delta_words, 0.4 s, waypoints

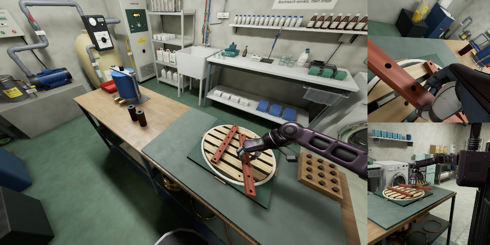R 273 484 290, 0 100 -1, -98 0 22, 25, tips 13 20 104, 20 57 105, 5 57 105, -9 35 47, -18 35 43. Base. Head 6 43. Camera 582, 0 68 73, 100 0 0

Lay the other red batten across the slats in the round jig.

R right 39 down 2 away 40 cw 18 close 15t501515496i499492498m500493497r500500500l500500500 B500500500
